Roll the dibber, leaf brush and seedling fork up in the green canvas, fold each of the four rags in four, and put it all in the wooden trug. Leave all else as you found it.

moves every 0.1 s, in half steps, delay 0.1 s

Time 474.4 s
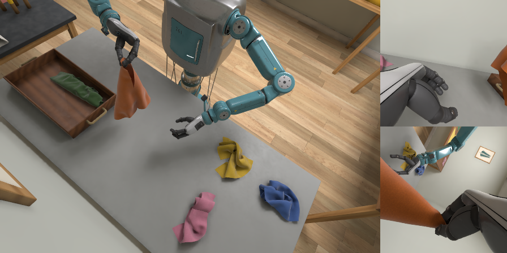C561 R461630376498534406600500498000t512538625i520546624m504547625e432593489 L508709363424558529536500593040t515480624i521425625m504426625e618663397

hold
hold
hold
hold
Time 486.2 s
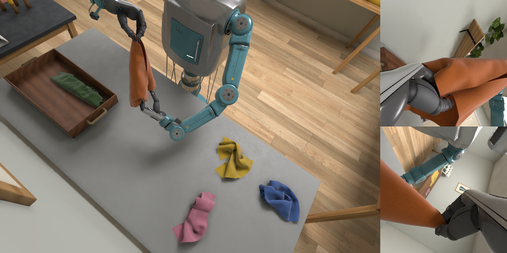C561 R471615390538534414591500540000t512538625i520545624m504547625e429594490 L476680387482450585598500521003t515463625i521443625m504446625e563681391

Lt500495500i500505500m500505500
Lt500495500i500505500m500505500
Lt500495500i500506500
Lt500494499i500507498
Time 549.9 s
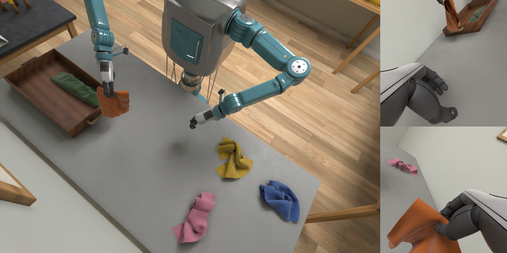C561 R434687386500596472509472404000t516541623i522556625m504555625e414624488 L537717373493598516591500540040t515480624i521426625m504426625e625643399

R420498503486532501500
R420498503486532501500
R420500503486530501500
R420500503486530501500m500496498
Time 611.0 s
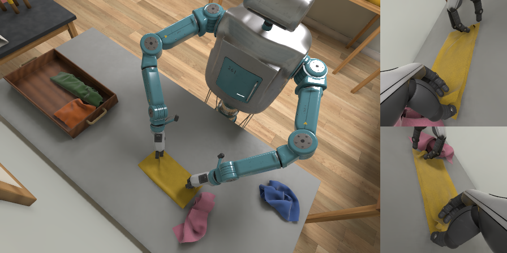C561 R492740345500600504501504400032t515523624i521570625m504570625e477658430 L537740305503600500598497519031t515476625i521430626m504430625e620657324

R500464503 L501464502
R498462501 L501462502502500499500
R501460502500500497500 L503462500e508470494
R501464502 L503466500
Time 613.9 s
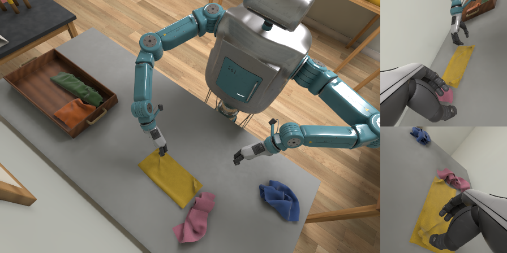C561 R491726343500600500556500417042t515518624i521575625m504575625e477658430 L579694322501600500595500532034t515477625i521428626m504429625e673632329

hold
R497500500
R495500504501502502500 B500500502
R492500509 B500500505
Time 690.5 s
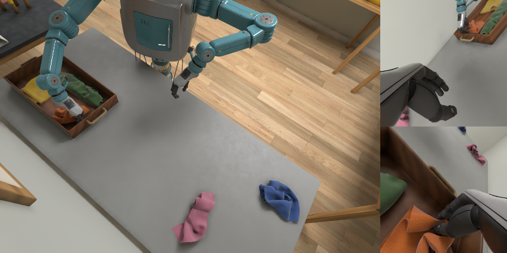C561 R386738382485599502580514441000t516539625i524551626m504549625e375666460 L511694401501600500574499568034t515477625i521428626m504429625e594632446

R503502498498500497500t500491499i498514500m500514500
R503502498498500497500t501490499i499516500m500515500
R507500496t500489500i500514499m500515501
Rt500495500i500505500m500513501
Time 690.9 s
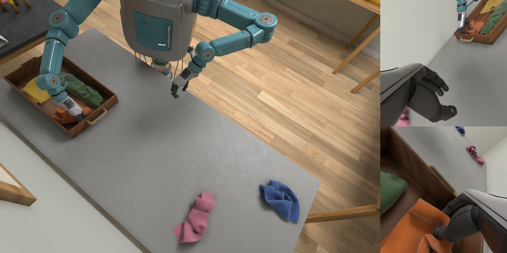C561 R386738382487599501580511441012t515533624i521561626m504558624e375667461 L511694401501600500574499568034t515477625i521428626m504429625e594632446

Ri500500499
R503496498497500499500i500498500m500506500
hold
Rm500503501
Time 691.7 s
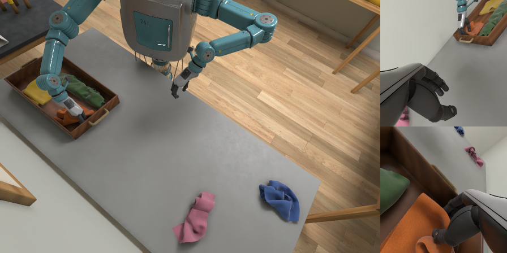C561 R387738382487599500580511441019t516532624i521564624m504567625e375667461 L511694401501600500574499568034t515477625i521428626m504429625e594632446

R506480494498498497500t500502500i500499500
R506474494497500495500t499488503i500507502m500503502
R507466496496502493500t499485503i500509502m500507502
R506460498496506493500i500508501m500508502
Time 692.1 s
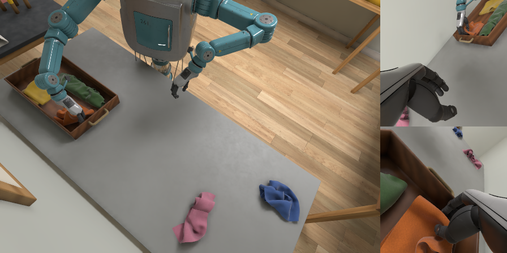C561 R387735381489599499581508442010t516537623i521561624m504563624e374666461 L511694401501600500574499568034t515477625i521428626m504429625e594632446

R498458504496512493500m500504500e463478524
R495456508496518493500m500501500
R498456511497518495500m500499499
R499460513498516497500m500499500
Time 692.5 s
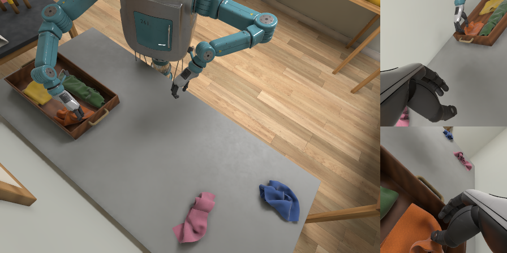C561 R388726382494600496576503435030t515525625i521569625m504570626e367662466 L511694401501600500574499568034t515477625i521428626m504429625e594632446

R497468509498512497500
hold
hold
R502500499500500500500
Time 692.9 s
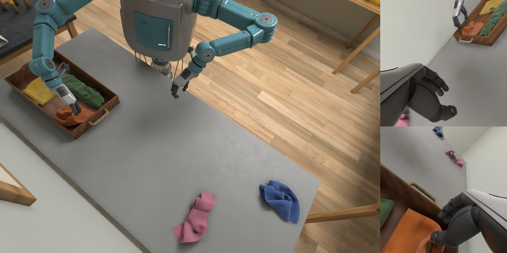C561 R387720383495600495570500429030t515524625i521569625m504570625e361659470 L511694401501600500574499568034t515477625i521428626m504429625e594632446

hold
hold
hold
hold
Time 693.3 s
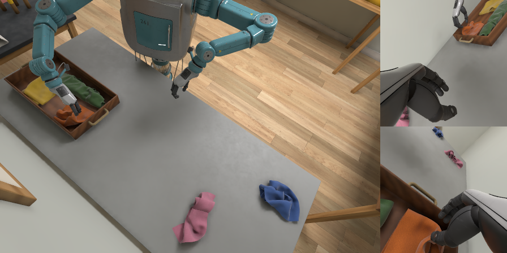C561 R388720383495600495570500429030t515524625i521569625m504570626e362659470 L511694401501600500574499568034t515477625i521428626m504429625e594632446

Rt500501500i500499500m500499500
R499500506499508498500
R498500508497516499500
R497498509496520498500
R498498511495522496500
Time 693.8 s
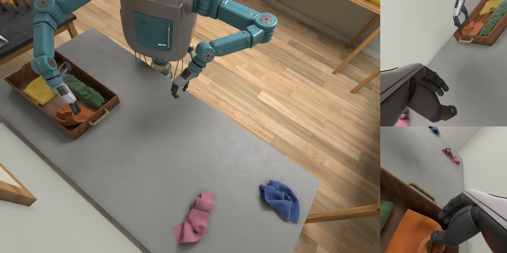C561 R387720384495600494565499424029t515525625i521568625m504569625e360659472 L511694401501600500574499568034t515477625i521428626m504429625e594632446

R496498512495526496500
R496500512496528498500
R496498512495528496500
R494500513495530496500
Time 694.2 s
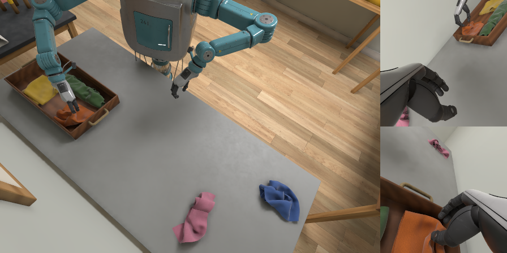C561 R386720387496600492550495413028t515525625i521568625m504569625e356658477 L511694401501600500574499568034t515477625i521428626m504429625e594632446

R494500513495532496500e485492521
R494500513495534496500e487494520
R493498512494536494500
R493500512494536494500t500501500i500499500m500499500
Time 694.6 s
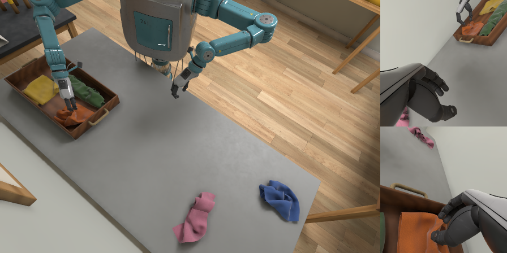C561 R385720389497599489528490405028t515525625i521568625m504569625e353657482 L511694401501600500574499568034t515477625i521428626m504429625e594632446

R492500510492538495500
R491500508493538497500
R490500506493538500500
R490502506493536500500
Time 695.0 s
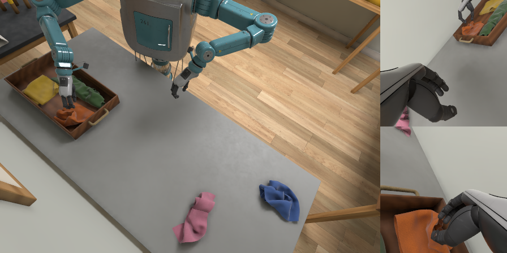C561 R383719391496599485501485401027t515526625i521567625m504568625e351660486 L511694401501600500574499568034t515477625i521428626m504429625e594632446

R493504507493536500500
R493504507493536500500
R492504505493534500500
R493506504493532500500
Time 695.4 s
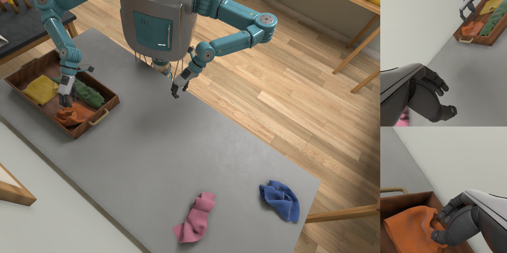C561 R381720392492598481476480405027t515526625i521567625m504568625e352664486 L511694401501600500574499568034t515477625i521428626m504429625e594632446

R493506504496530500500
R493506504496528500500e510508486
R492504503496526500500
R494504502496524500500
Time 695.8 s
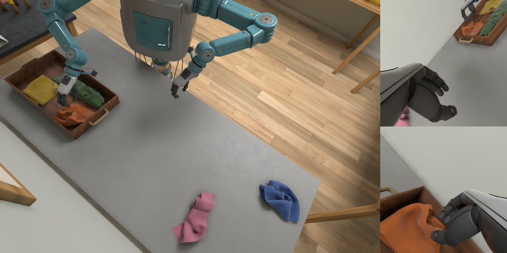C561 R380721393488597479457476413027t515526625i521567625m504568625e354667485 L511694401501600500574499568034t515477625i521428626m504429625e594632446

R494506502496522500500
R496504500496518500500
R496502500498512501500
hold
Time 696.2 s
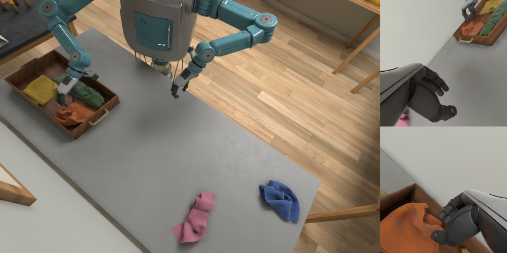C561 R378722393485596478444474421027t515526625i521567625m504568625e357669483 L511694401501600500574499568034t515477625i521428626m504429625e594632446

hold
R510512501t500504500i500498500m500497500
R521522499t500506500i500496500m500495500
R526532500t500506500i500496500m500495500
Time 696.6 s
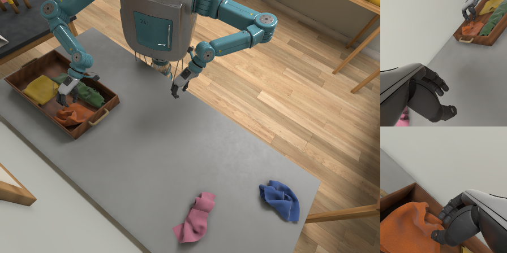C561 R380723393485596479444474422024t515528625i521567625m504566625e357670482 L511694401501600500574499568034t515477625i521428626m504429625e594632446

R525538498502500499500i500495500m500496500
R518542498t500504499i500499500m500499500
R512544497t501508498i500496499m500497499
R508538497t500500499i500499500m500499500
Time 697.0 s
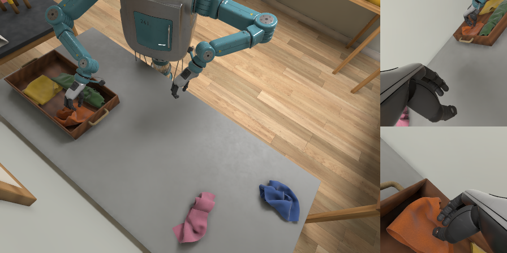C561 R384731393485597480444475421014t515533624i521562625m504562625e361675480 L511694401501600500574499568034t515477625i521428626m504429625e594632446

R504534500500498500500t500498500
R500520500
hold
hold
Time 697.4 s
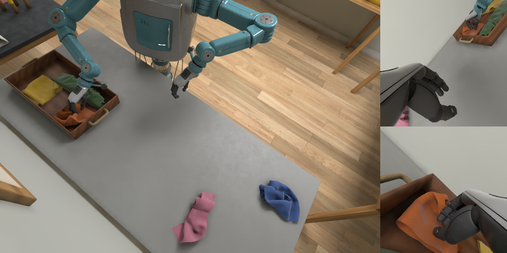C561 R385737393485597479444475421013t515533624i521561625m504561625e363678480 L511694401501600500574499568034t515477625i521428626m504429625e594632446

hold
R500502500
R500506500
R502510499e502500496
R502512499e504500495
R500512500e503502498
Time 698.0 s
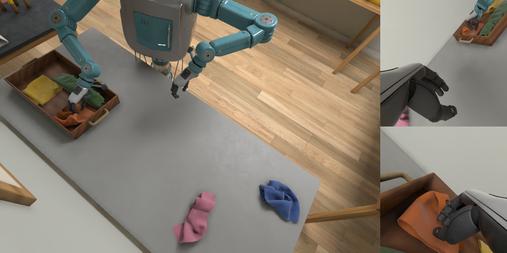C561 R385738393485597479444475421013t515533624i521561625m504561625e364678480 L511694401501600500574499568034t515477625i521428626m504429625e594632446

R500512500498502501500
R500512500
R500500500500500500500
hold
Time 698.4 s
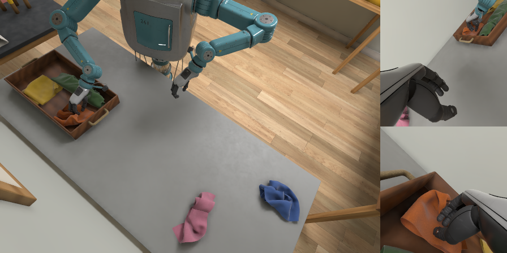C561 R385740393484596479444474422012t515534624i521561625m504561625e364679479 L511694401501600500574500568034t515477625i521428626m504429625e594632446

R497500499t500498501
Rt500498501
hold
hold
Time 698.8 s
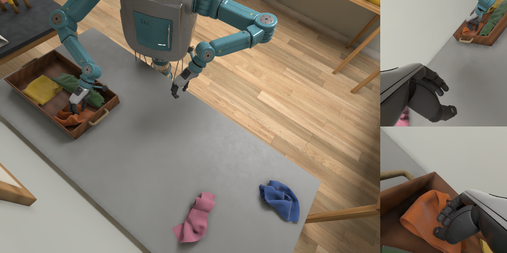C561 R385739393485597479444474421013t515533624i521561625m504561625e364678479 L511694401501600500574499568034t515477625i521428626m504429625e594632446

hold
R500502504t500498501
R503502508
R506504510
R510504512t500497501
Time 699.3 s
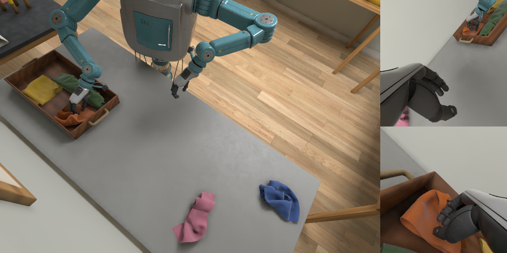C561 R385739393485597479444474421012t515534625i521561625m504561625e364679480 L511694401501600500574499568034t515477625i521428626m504429625e594632446

R510504512502500499500t500496501
R509504513t500495501
R508506512t500494501
R508506509
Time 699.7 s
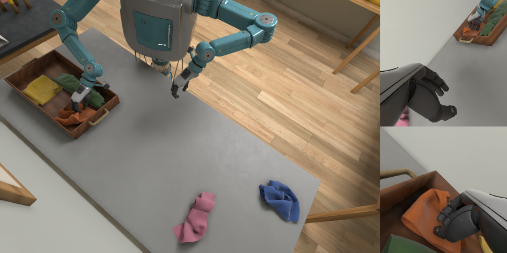C561 R387740396485597479444474421011t516535624i521561625m504561625e364679481 L511694401501600500574499568034t515477625i521428626m504429625e594632446

Rt499493501
hold
Rt499492501
R502504503
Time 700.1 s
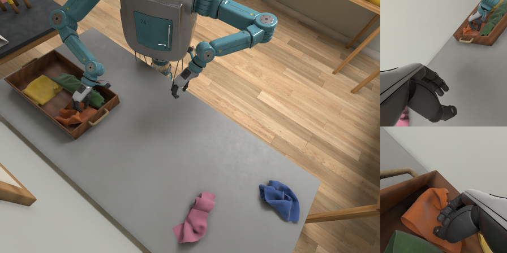C561 R387740397485597479444474421011t515535624i521561625m504561625e364679481 L511694401501600500574499568034t515477625i521428626m504429625e594632446

Rt499492501
hold
hold
R500500500497500502500
R502494499495500503500t500499500i500498499m500499499
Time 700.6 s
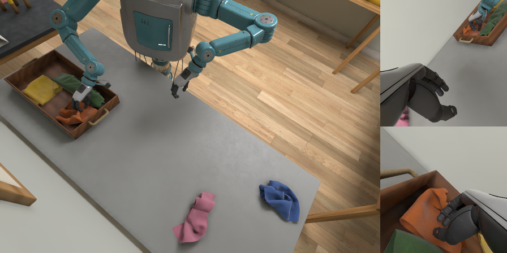C561 R388740397485597479444474421014t515532624i521561625m504561625e363679481 L511694401501600500574499568034t515477625i521428626m504429625e594632446

R503488501493500504500t501506499i500496499m500497499
R502486499493500504500t501512497i500493498m500496498
R500490500t502514496i500493498m500496499
Rt500497501i500503501m500502501
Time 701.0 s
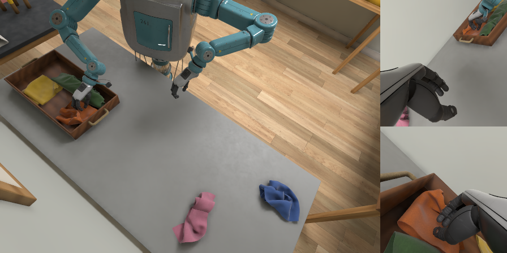C561 R388738397482595475444470423008t515536623i521557624m504559624e363680482 L511694401501600500574499568034t515477625i521428626m504429625e594632446

hold
hold
hold
hold
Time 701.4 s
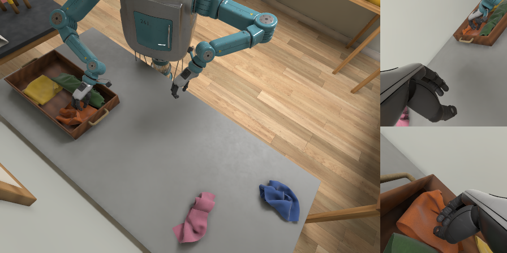C561 R388737397482595475444469423011t515534624i521560625m504560625e363679482 L511694401501600500574499568034t515477625i521428626m504429625e594632446

R500498496
R497498492498498501500
R495498489
R495498489497498502500
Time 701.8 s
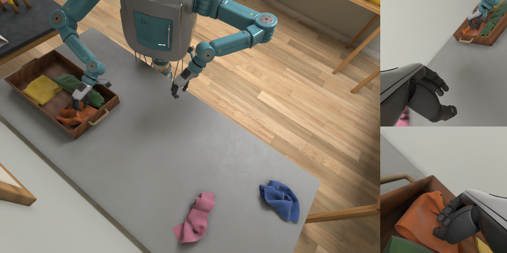C561 R387737396482595474445468423012t515533624i521560625m504560625e363679481 L511694401501600500574499568034t515477625i521428626m504429625e594632446

R496496491497498502500
R496498491498496501500
R495498489498496501500
R495498489
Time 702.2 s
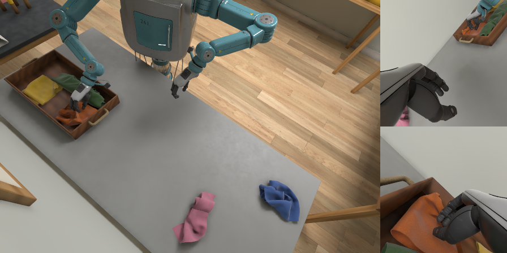C561 R386736394482594472447467422012t515533624i521560625m504560625e363679481 L511694401501600500574499568034t515477625i521428626m504429625e594632446

R496498491497498502500
R496498491497498502500
R496498491497496502500
R495498489
